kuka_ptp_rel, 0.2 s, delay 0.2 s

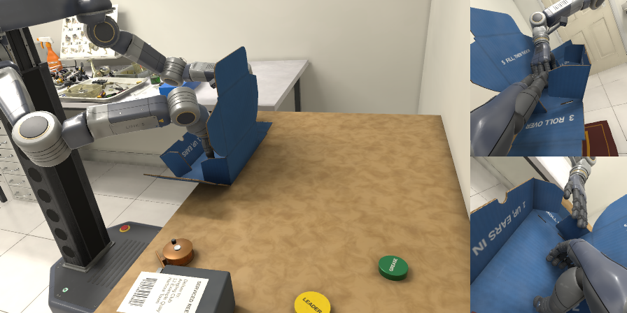R joints 20 65 -72 57 89 -64 -64, 581 -23 777, 12 1 -99, 3 100 2, 64, tips 14 6 123, 21 86 125, 4 85 125, -13 86 122, -27 88 109. L joints 50 51 -68 60 111 -72 -78, 541 170 777, 3 -49 -87, -34 82 -47, 29, tips 54 -105 74, 27 -143 97, 4 -154 102, -18 -146 97, -40 -123 85. Torso joints 486. Base. Camera 990 -797 1246, -38 80 -46, 92 37 -12

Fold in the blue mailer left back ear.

R: GRIP(61.0)
L: PTP_REL {A1 -1.51, A2 0.90, A3 0.87, A4 -1.85, A5 0.46, A6 -0.28, A7 -0.35}
L: GRIP(29.4)
